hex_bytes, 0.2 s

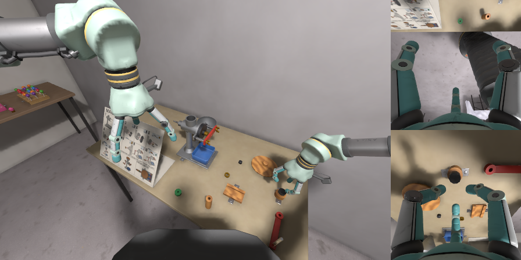R 388 584 330, -6 100 3, -89 -4 -46, 46, tips 0 -31 147, 27 15 146, -27 16 147. L -143 269 289, 0 100 0, 100 0 -1, 142, tips 0 82 147, 71 -41 147, -71 -41 147. Base. Camera 1469, 0 65 76, 100 0 0

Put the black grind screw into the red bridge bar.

84B7D681482B84E7B5ADA800800800800800800800800800800800800800800800000800800800800800800800800800800800800
